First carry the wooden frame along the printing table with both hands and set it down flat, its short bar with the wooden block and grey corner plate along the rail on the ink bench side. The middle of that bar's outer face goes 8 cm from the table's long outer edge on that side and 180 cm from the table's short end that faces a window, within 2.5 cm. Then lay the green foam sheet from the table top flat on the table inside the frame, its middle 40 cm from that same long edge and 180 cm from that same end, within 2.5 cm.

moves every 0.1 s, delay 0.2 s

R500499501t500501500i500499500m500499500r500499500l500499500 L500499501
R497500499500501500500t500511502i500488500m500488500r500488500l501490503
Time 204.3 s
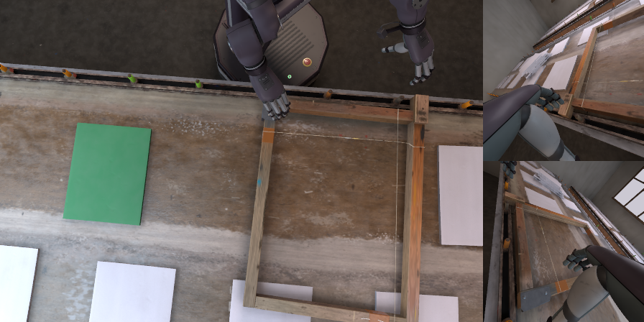C582 R518773339500600500564500423114t515476637i521609641m504609641r487610636l472611618e476657422 L618770361500600500436500576114t515524637i521391641m504391640r487390636l472389618e593660459

R492501496499502501500t500510502
R482504490499504502500t500509501i500489500m500489500r500489500l500493501
R471507484498506503500t500505500l500496500
R459511477498508503500t500507501m500499500l500497500
R449514471498510504500t500515502i500494500m500497500l500498500
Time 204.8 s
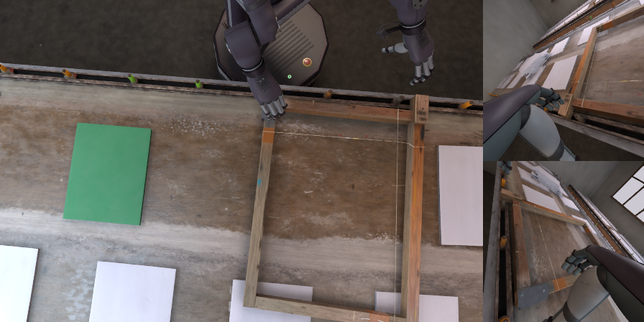C582 R515774337499600500562500422094t515487639i521596641m504596641r488597636l473600621e477657422 L618770361500600500436500577114t515524637i521391641m504391640r487390636l472389618e593660459

R443515466497511505500t500499500i500499500m500499500
R439516464497512506500t500495499i500501500
R441516466497512506500
R446515470498511505500
R451513474498510505500
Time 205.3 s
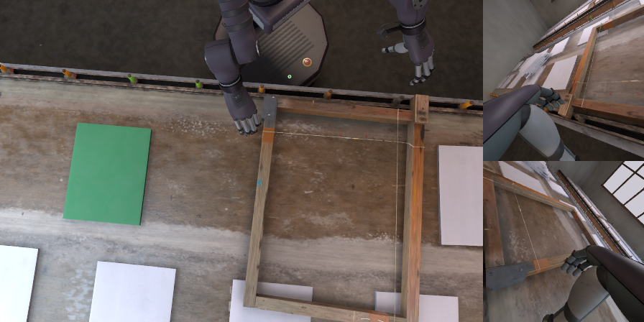C582 R495779325493600498551501414088t515491640i521594641m504594641r488596636l473598621e477658413 L618770361500600500436500576114t515524637i521391641m504391640r487390636l472389618e593660459

R451512473498509505500
R447513469497510505500
R443515464497511505500
R441517461496512505500e509521450
R440517462496512505500e504524453
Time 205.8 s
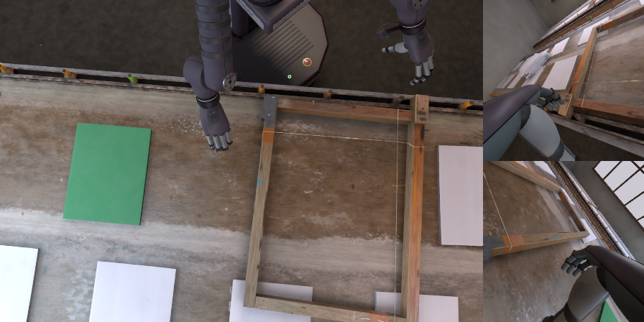C582 R474785313486599497538503408089t515490640i521594641m504594641r488596636l473598621e482661399 L618770361500600500436500576114t515524637i521391641m504391640r487390636l472389618e593660459

R439517463496512505500
R439516463497512505500
R438516463497513506500
R438516463497513506500
R438517463496513506500
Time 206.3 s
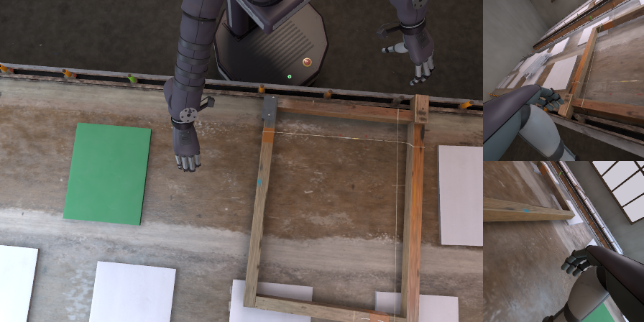C582 R451792298479598496523501403089t515490640i521594641m504594641r488596636l473598621e484670381 L618770361500600500436500576114t515524637i521391641m504391640r487390636l472389618e593660459

R441516465496512505500
R446514468497511505500
R457511474497509504500
R468507481498507504500
R479504488
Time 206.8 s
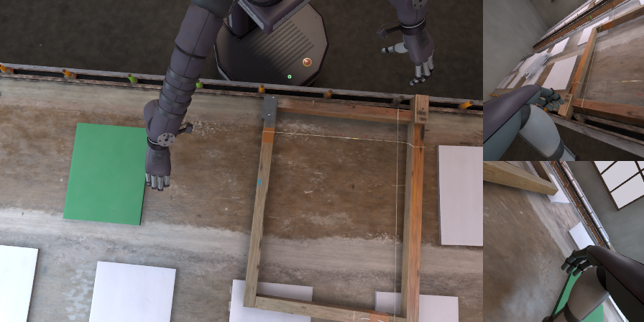C582 R428798284472596497507499400089t515490640i521594641m504594641r488595636l473598621e482684366 L618770361500600500436500576114t515524637i521391641m504391640r487390636l472389618e593660459

hold
hold
hold
hold
hold
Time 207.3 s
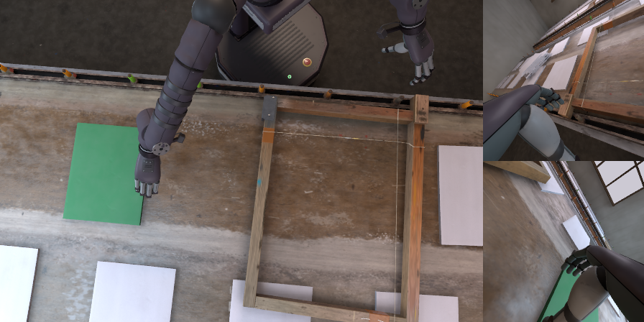C582 R420800280469595497502498400089t515490640i521594641m504594641r488595636l473598621e481691361 L618770361500600500436500576114t515524637i521391641m504391640r487390636l472389618e593660459

hold
R501498502
R501497502
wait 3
R500500502
R499505502
R499513502
R498525501
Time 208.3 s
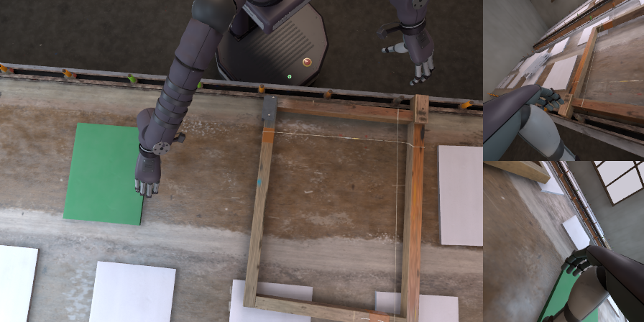C582 R421800280469595497502498400089t515490640i521594641m504594641r488595636l473598621e481691361 L618770361500600500436500576114t515524637i521391641m504391640r487390636l472389618e593660459

R496534501
R493536501
R489531502
R482521503e483520495
R474511503
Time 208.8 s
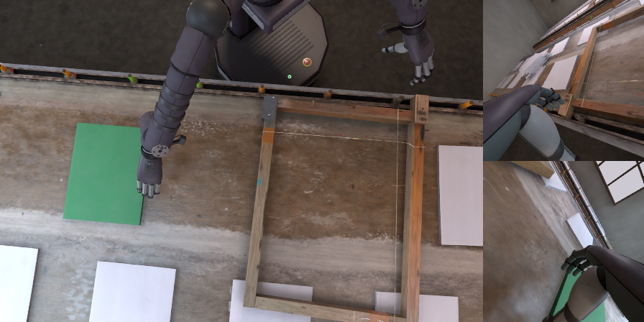C582 R420809280469595497502498400089t515490640i521594641m504594641r488595636l473598621e477696359 L618770361500600500436500576114t515524637i521391641m504391640r487390636l472389618e593660459

R464505504
R455501505
R447500507
R442500507t498500500
R444500507
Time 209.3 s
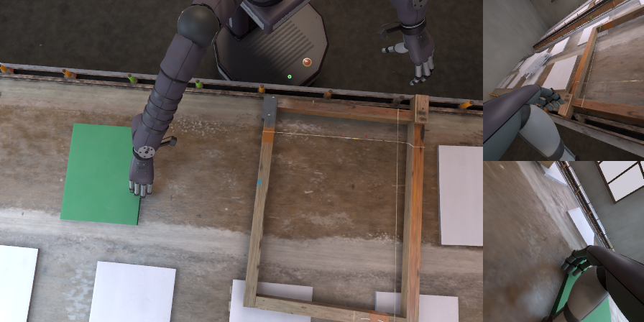C582 R410815281469595497502498400090t516489640i521594641m504594641r488595636l473598621e471703358 L618770361500600500436500576114t515524637i521391641m504391640r487390636l472389618e593660459

R448499507
R458497506
R469494505t498500500
R486485503
R503474501t499500500
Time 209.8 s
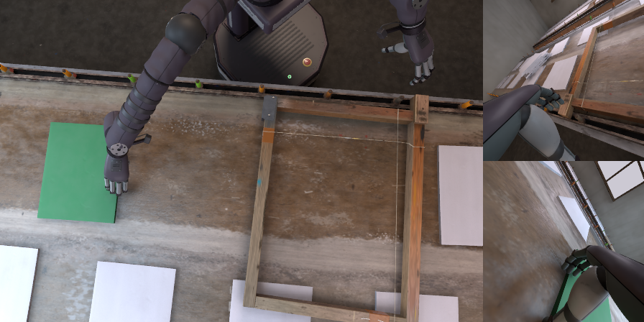C582 R390815283469595497503498400090t515489640i521595641m504595641r488595636l473598621e461713358 L618770361500600500436500577114t515524637i521391641m504391640r487390636l472389618e593660459

R519461499
R529454498t501500500
R529456499
R524464500
R515477501
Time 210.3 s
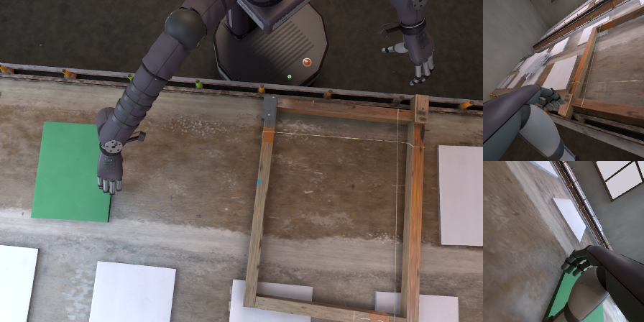C582 R390805283469595497502497400090t514489640i521594641m504594641r488595636l473598621e464706359 L618770361500600500436500576114t515524637i521391641m504391640r487390636l472389618e593660459

hold
hold
hold
R501498501
hold
